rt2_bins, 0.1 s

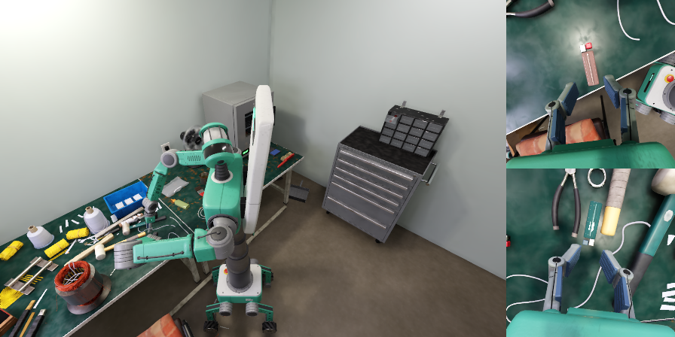R 607 -140 70, 24 16 -96, 54 -84 0, 31. L 476 41 69, 17 -29 -94, -86 -51 0, 40. Base. Camera -116 836 1351, 1 -79 -61, -100 -1 -1

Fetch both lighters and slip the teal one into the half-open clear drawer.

0 129 130 118 128 128 128 186 130 125 118 128 128 128 167 128 128 128
